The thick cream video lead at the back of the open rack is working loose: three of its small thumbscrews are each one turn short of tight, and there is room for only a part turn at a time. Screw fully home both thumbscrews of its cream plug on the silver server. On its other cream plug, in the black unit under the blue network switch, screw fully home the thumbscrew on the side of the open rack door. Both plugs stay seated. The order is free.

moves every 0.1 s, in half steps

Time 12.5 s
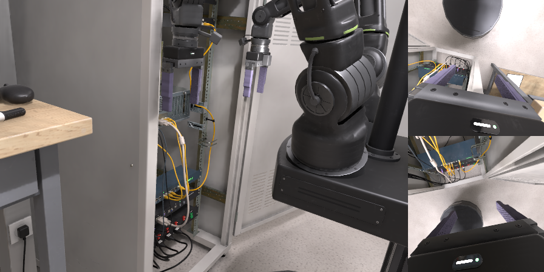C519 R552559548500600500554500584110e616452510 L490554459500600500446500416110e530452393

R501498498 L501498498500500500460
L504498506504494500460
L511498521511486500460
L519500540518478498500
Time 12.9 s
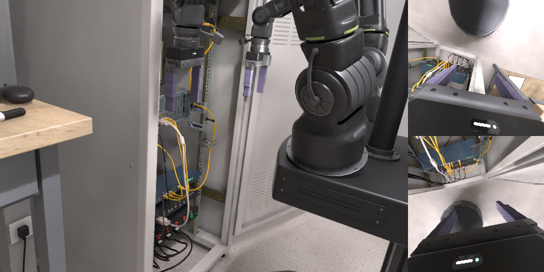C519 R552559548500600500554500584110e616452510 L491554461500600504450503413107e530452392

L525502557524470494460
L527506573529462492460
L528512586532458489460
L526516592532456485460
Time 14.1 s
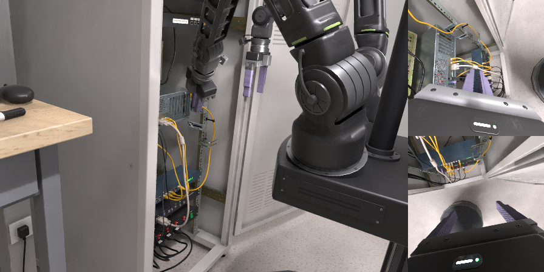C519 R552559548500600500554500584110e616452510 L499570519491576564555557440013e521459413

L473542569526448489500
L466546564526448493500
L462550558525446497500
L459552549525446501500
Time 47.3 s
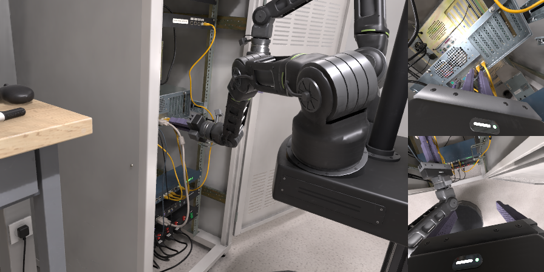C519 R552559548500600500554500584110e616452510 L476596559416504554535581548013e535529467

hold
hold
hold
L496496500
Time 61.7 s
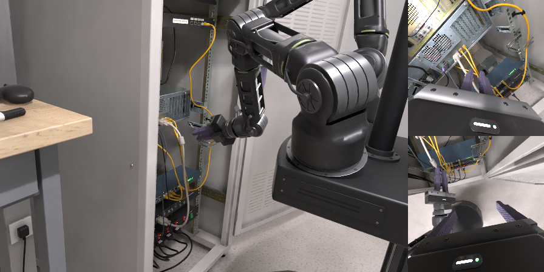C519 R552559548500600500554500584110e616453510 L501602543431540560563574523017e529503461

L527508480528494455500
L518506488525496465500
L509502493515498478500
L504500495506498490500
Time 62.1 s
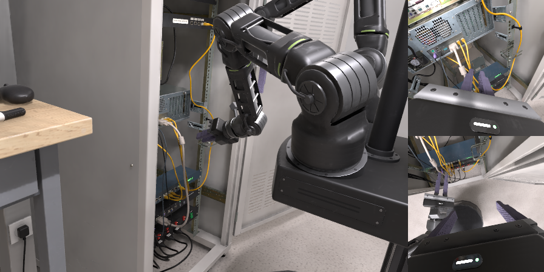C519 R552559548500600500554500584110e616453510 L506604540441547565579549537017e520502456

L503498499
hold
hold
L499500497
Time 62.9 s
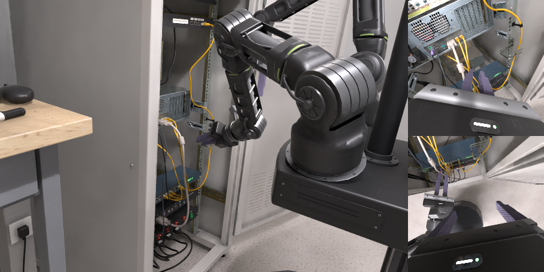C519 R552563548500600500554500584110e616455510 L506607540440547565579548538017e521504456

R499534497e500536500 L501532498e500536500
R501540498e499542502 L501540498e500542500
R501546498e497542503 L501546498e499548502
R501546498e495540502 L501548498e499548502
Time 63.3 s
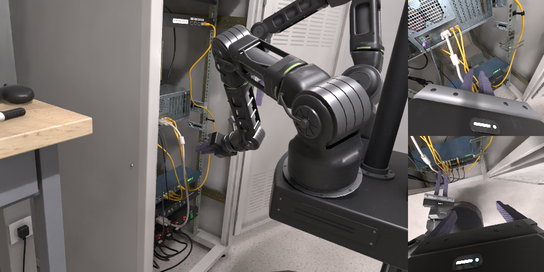C519 R552573548500600500554500584110e616464510 L506618540440547565579548538017e520514457

R501540498e497540501 L501542498e500542500
R501540496e500540500 L499538497e500540500
R501540496e500540500 L499538497e500540500
R499536497e500540500 L501536498e500538500
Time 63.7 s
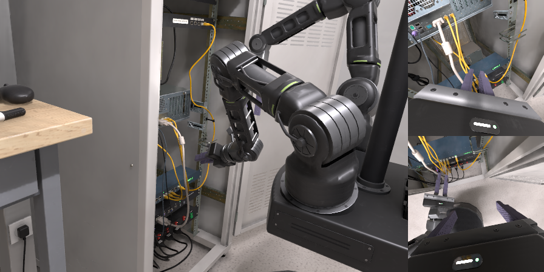C519 R552582548500600500554500584110e615473510 L506626540440547565579548538017e521523457

R499536497e500540500 L501536498e500540500
R501538498e499540502 L501538498e500542500
R501538498e500540500 L501538498e500540500
R501538498e500540500 L500538500e500540500
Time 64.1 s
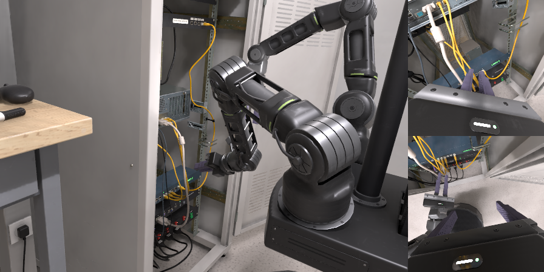C519 R552592548500600500554500584110e615482510 L506636540440547565579548538017e521532457

R501538498e500540500 L501538498e500540500
R501536498e500540500 L501536498e500538500
R501538498e500540500 L501538498e500540500
R501538498e500540500 L501538498e500540500
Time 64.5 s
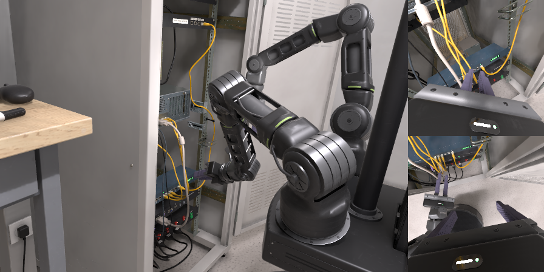C519 R552601548500600500554500584110e615491510 L506645540441547565579548538017e521541457

R501536498e500540500 L499536497e498540499
R501538498e500540500 L500538500e500540500
R501540498e499540502 L500540500e500542500
R501538498e500540500 L501538498e500540500
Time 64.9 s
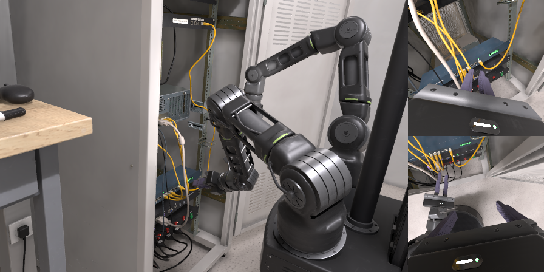C519 R552610548500600500554500584110e615500510 L506654540440547565579548538017e521550457

R501538498e500540500 L501538498e500540500
R501538498e500540500 L501538498e500540500
R501538498e500540500 L501538498e500540500
R499536497e500540500 L501536498e500540500
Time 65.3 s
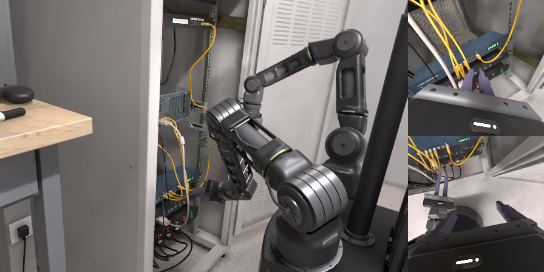C519 R552619548500600500554500584110e615509510 L506663540440547565579548538017e521559457

R499536497e500540500 L500536500e500540500
R501538498e500540500 L500538500e500540500
R501538498e500540500 L501538498e500540500
R501538498e500540500 L501538498e500540500
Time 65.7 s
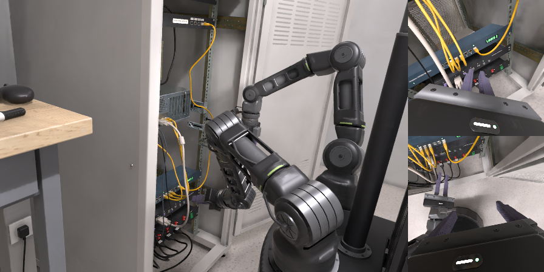C519 R552628548500600500554500584110e616518510 L506672540440547565579548538017e521568457

R501538498e500540500 L501538498e500542500
R501536498e500540500 L501536498e498538499
R501528498e503538497 L498528499e499532497
R500520500e503532497 L498520499e499524497
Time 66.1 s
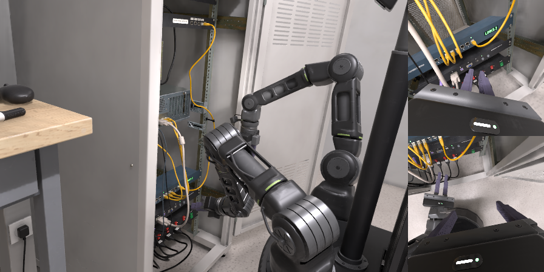C519 R552635548500600500554500584110e616527510 L506679540440547565579548538017e520577457

R500512500e501518498 L501512498
Re500506500
hold
hold
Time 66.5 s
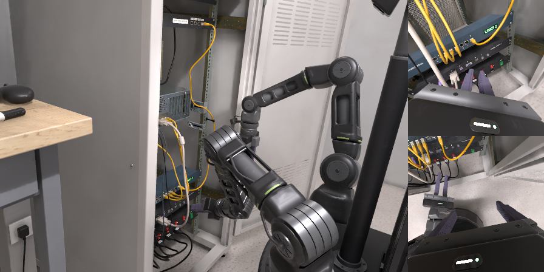C519 R552636548500600500554500584110e616529510 L506680540440547565579548538017e520578456

hold
L486512499500496511500
L471526497499492523500
L461534491499488534500e542566540
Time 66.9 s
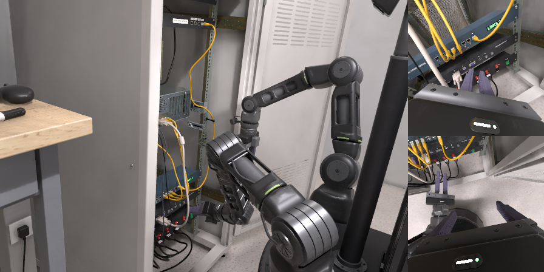C519 R552636548500600500554500584110e616529510 L501684540433540562571557541017e523583459

L452534485498484542500e565574547
L452528481498482544500e581576545
Re499504502 L456518476498484544500e579576533
L466508478499486536500e559566519
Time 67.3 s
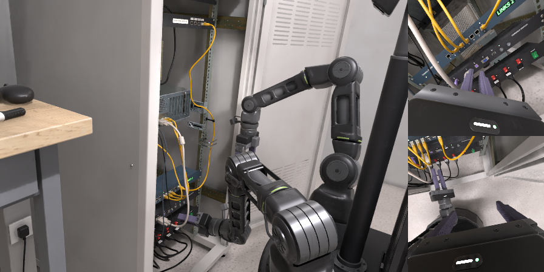C519 R552636548500600500554500584110e616529510 L491690536417516553544577546017e538600468

L477502482499490525500e547550512
L487500489499494513500e531528508
L498498495500498504500
hold
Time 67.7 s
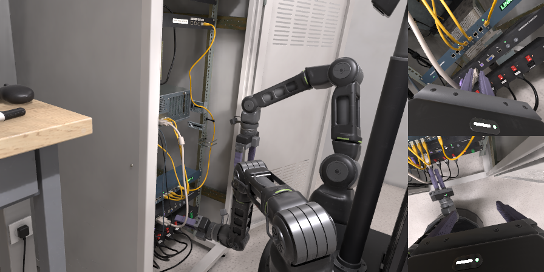C519 R552636548500600500554500584110e616530510 L489690534414509550535581548017e545606470

hold
hold
hold
hold
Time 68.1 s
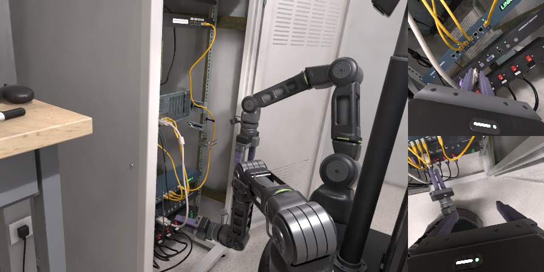C519 R552636548500600500554500584110e616530510 L489690534414509550535581548017e545606470

L498500499500500500496
L493506502
L488510504e506516500
L483510504e513514501
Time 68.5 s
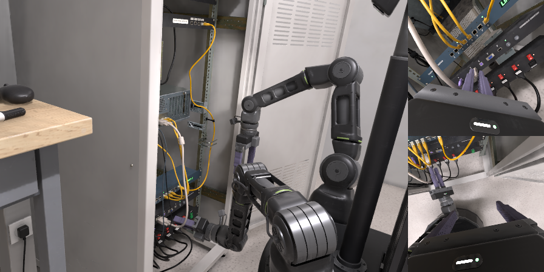C519 R552636548500600500554500584110e616529510 L487692535414508550535581547013e545608469

L482506508e508514501
L482504508e506510500
L484502507e506506500
L488500504e508504501
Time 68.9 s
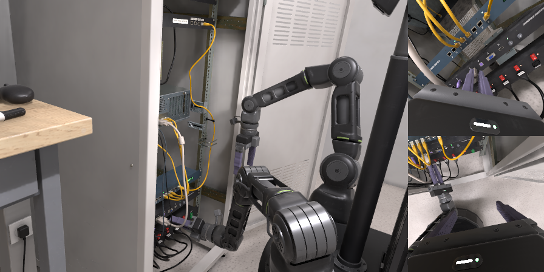C519 R552636548500600500554500584110e616529510 L483693537414509549535581547013e547610470

L489502502e506506500
Le504502500
hold
hold
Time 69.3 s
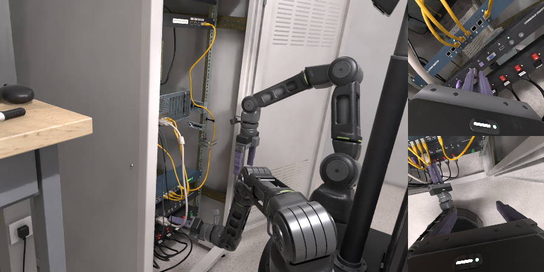C519 R552636548500600500554500584110e616529510 L482694537414509550535581547013e548610470

hold
L499498497500500500487
hold
hold
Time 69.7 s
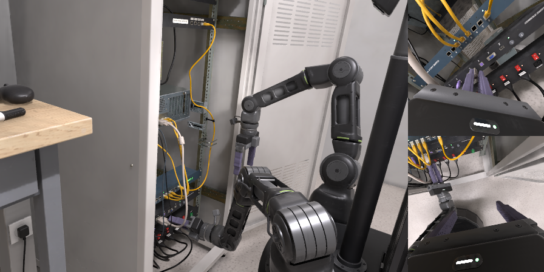C519 R552636548500600500554500584110e616529510 L482693537414509550535581547011e548610470

hold
hold
hold
L499498497494500504500
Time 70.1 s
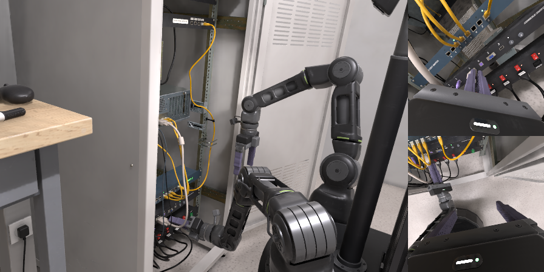C519 R552636548500600500554500584110e616529510 L482694537414509550535581547007e548610470

L500500500463502522500
L500504500430506541500
L501506498412510549500
L499506497404510553500e527506502
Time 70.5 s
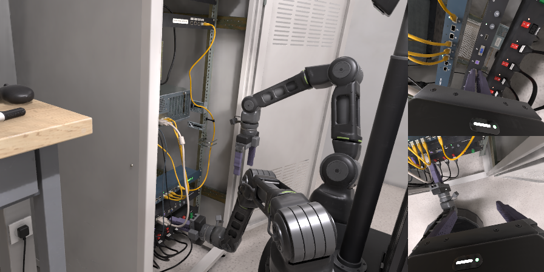C519 R552636548500600500554500584110e616529510 L482695537414508550506600495007e552613470

L500506496402510554500
L498506495408508550500
L498504495443504531500
L499500497479500511500
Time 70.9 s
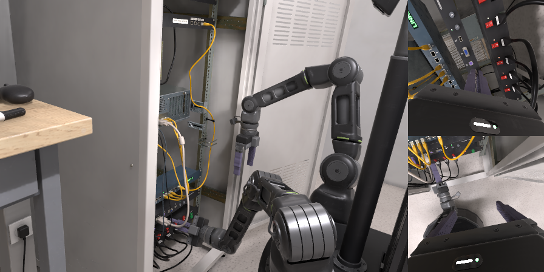C519 R552636548500600500554500584110e616529510 L482696537414508550476581447007e556614470

hold
hold
L499498497501500498510
L499498497501500498506
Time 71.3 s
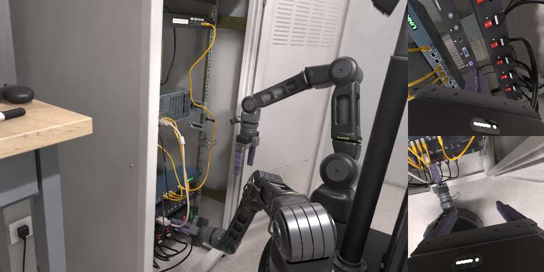C519 R552636548500600500554500584110e616529510 L482696537414508550476581446007e557614470

hold
hold
hold
L509496495506498496500
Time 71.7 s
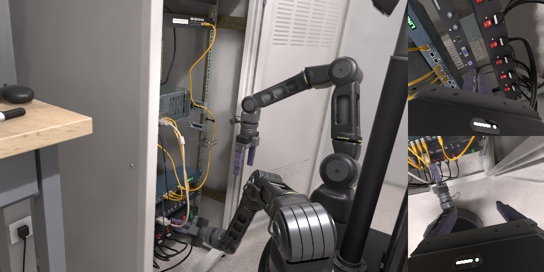C519 R552636548500600500554500584110e616529510 L482696537414509550477581446013e556614470

L516494493516498491500e513490501
L515492495544496476500
L506492500572492459500
L501492503585490452500
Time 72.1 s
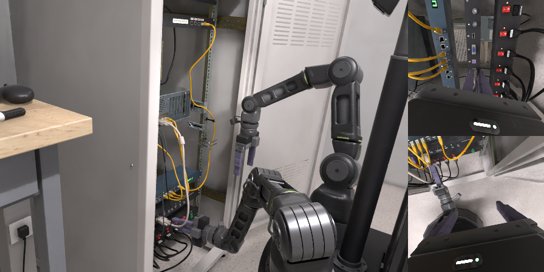C519 R552636548500600500554500584110e616529510 L485695536413509549500599483013e556612470

R499498497 L501490503588492451500
L496488500588492451500e481488499
L491492501580492454500e496496500
L489496502552494471500e500504500
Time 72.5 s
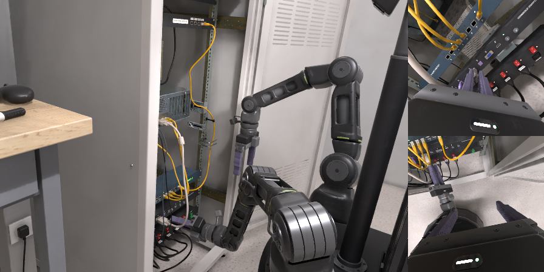C519 R552636548500600500554500584110e616529510 L484693537414509550531587539013e552610470

L489500502522498487500e498504499
L491500501508500497500
hold
L499498497500500500500
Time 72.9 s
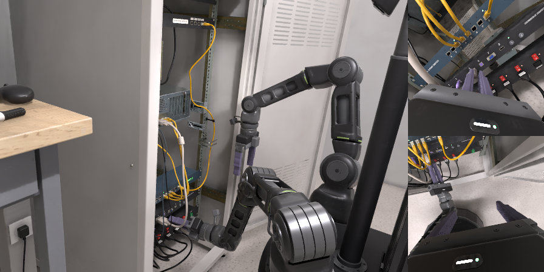C519 R552636548500600500554500584110e616529510 L482694537414508550535580548013e552611470

hold
hold
hold
L499498497500500500487
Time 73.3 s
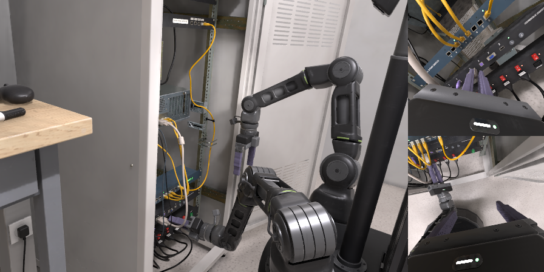C519 R552636548500600500554500584110e616529510 L482694537414509550535581548013e552611470

hold
hold
L500500500
hold
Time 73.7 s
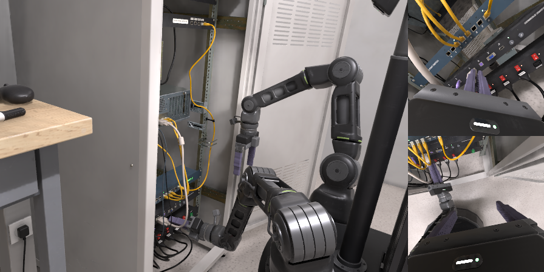C519 R552636548500600500554500584110e616529510 L482694537414509550535581548007e552611470

L499498497
L499498497489500506500
L500502500456504526500
L500504500425508544500
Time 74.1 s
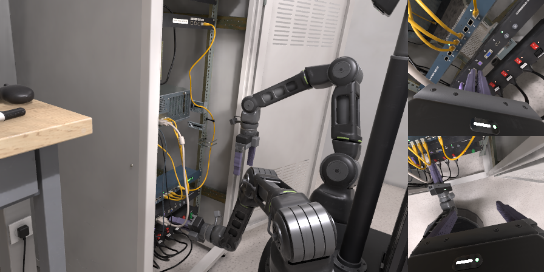C519 R552636548500600500554500584110e616529510 L482694537413508549528590534007e553611470

L501506498409510550500
L499506497402510554500e530510501
L500506496401510556500
L498506495415508548500
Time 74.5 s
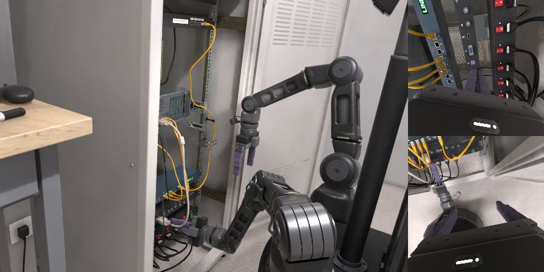C519 R552636548500600500554500584110e616529510 L482696537414508550483589457007e558614470

L500502496451504526500
L499500497
hold
hold
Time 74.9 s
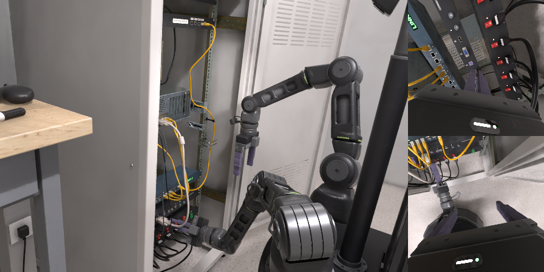C519 R552636548500600500554500584110e616529510 L482696537414508550476581446007e559615470

L499498497498498499510
L499498497498498499506
hold
hold
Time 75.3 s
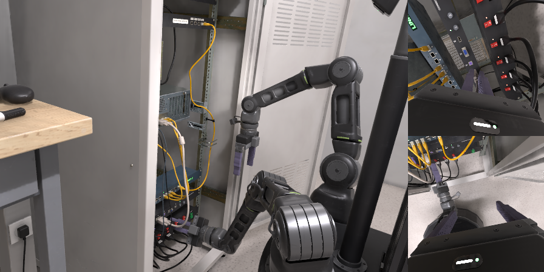C519 R552636548500600500554500584110e616529510 L482696537414508550476581446017e559615470

hold
hold
L503496499503500499500
L510494495508500497500
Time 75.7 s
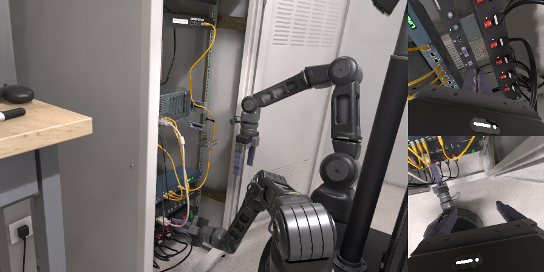C519 R552636548500600500554500584110e616529510 L483696537414509550478582447013e559614470

L516494493521498489500
L512494496551494473500
L504494500577492457500e489492500
L502490501585492452500
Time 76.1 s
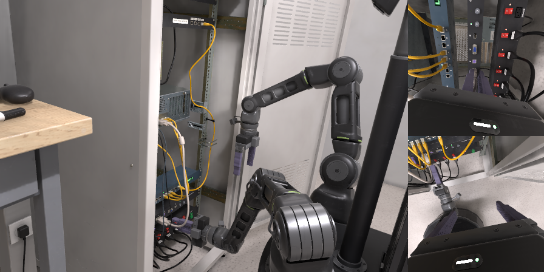C519 R552636548500600500554500584110e616529510 L485695536414508550497598479013e559613470

L499490502586492450500
L495490502586492450500
L490490503577492457500e475494499
L487496501546494475500e484504498
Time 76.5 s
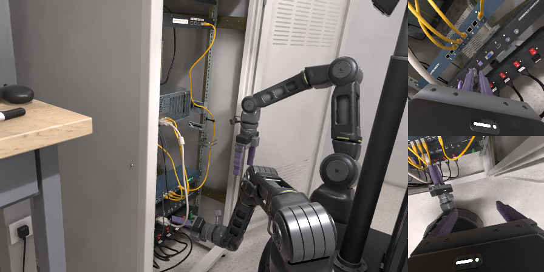C519 R552636548500600500554500584110e616529510 L483693537414509549534583544013e553610470

L487498501519498490500e490504498
L494500500e498504499
hold
hold
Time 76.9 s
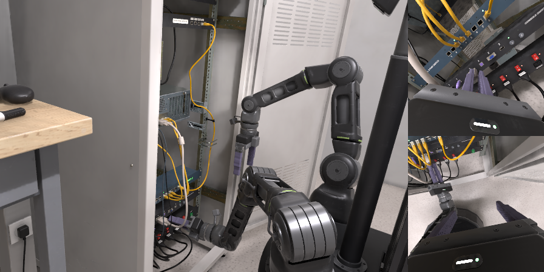C519 R552636548500600500554500584110e616529510 L482693537414509549535581548013e552611470

hold
L499500497500500500487
R501498498
hold
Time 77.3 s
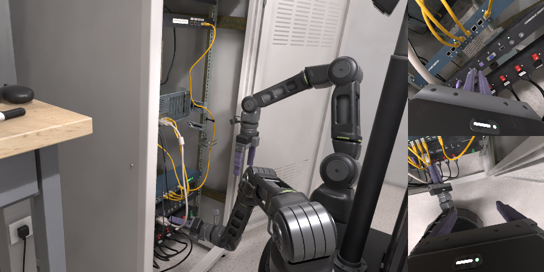C519 R552636548500600500554500584110e616529510 L482694537414509550535581548008e552611470

hold
L499498497
hold
L499498497494500504500
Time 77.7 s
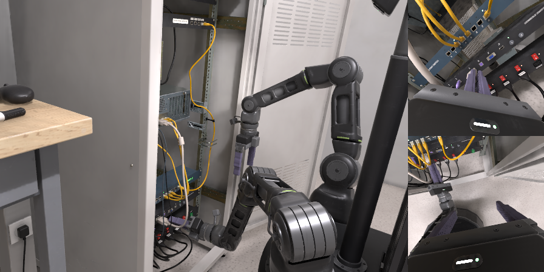C519 R552636548500600500554500584110e616529510 L482694537414509550535581548007e552611470

L500502500463504522500
L500504500428508541500
L501506498410510549500
L501506498404510553500e530508501
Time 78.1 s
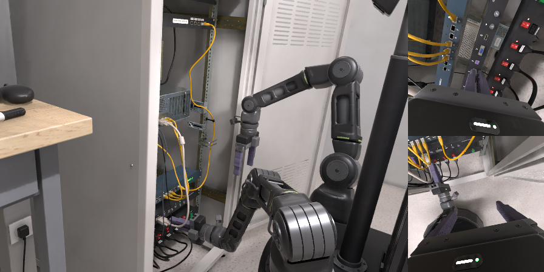C519 R552636548500600500554500584110e616529510 L482695537414508550507600495007e555613470

L500506496401510556500
L498506495409508552500
L498504495443504531500
L499500497
